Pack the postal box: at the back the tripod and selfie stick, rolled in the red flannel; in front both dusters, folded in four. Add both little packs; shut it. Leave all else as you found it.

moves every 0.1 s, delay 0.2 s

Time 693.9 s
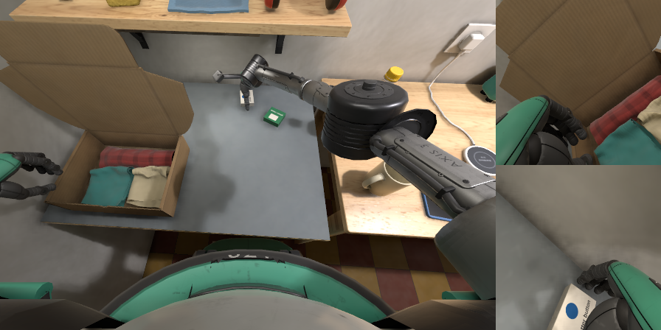C563 R500632392500600505492495600088t515495625i521597626m504599626r487598621l472599605e543555296 L393597290502597526493526404019t515470624i521436625m504436625r487436622l472434609e393517180 E500555

Rt500504500i500495500m500495500r500495500l500496501
Rt500501500i500499500m500500499r500495500l500495500
Rt500505500i500496500m500500499l500499499
Rt500511500i500495500m500499499r500499500l499501499
Rt500514500i500494500m500497500r500499500l499503498
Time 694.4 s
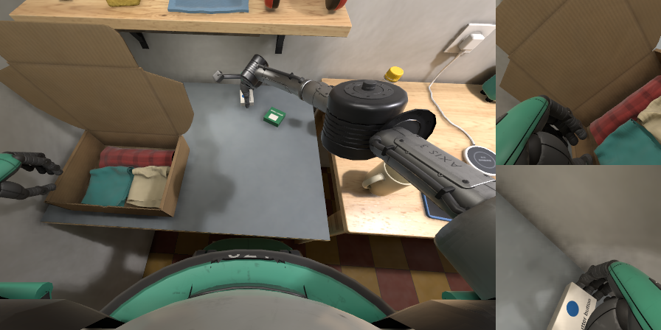C563 R500632392500600505492495600067t515505624i521587625m504587626r487586621l473584611e543555296 L393597290502597526493526404019t515470624i521436625m504436625r487436622l472434609e393517180 E500555

Rl499504498
Rt501514500i500493500m500496500l499502498
Ri500492500
hold
Rt500514499
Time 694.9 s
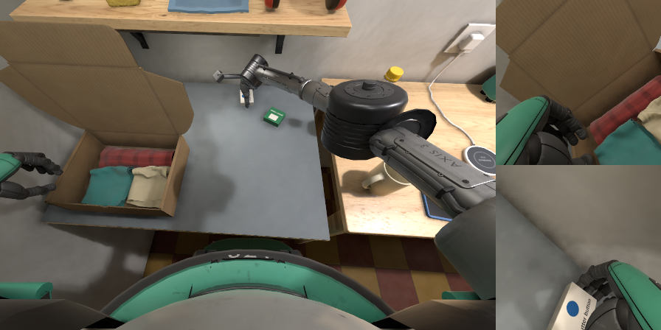C563 R500632392500600504492496600065t515506625i521586625m504587625r487586622l473583611e543555296 L393597290502597526493526404019t515470624i521436625m504436625r487436622l472434609e393517180 E500555

hold
R500497500
R500495500
R501493499500499501500
R501493498
R501493498
